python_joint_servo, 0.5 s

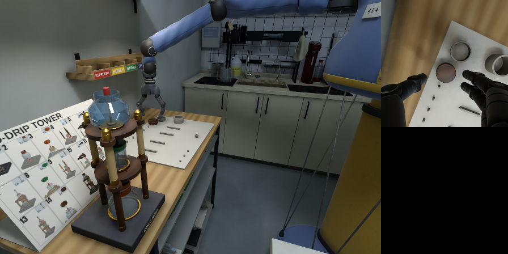R joints 91 52 -122 67 -60 11 -58, 833 -637 78, 1 -1 -100, -97 24 -1, 79, tips 0 -52 177, 15 50 178, -15 50 179. Torso joints 847. Base. Camera 873 518 492, -21 -89 -40, -97 23 1
arm.servo_j([1.581, 0.903, -2.125, 1.178, -1.056, 0.191, -1.005])
arm.gripper.move(0.079)
arm.move_thumb(0.000, -0.052, 0.177)
arm.move_index(0.015, 0.050, 0.178)
arm.move_middle(-0.015, 0.050, 0.179)
torso.move(0.847)
base.move(0.000, 0.000, 0.000)

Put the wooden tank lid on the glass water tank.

arm.servo_j([1.528, 0.887, -2.116, 1.142, -1.020, 0.191, -0.998])
arm.gripper.move(0.064)
arm.move_thumb(0.000, -0.043, 0.177)
arm.move_index(0.015, 0.042, 0.179)
arm.move_middle(-0.015, 0.041, 0.179)
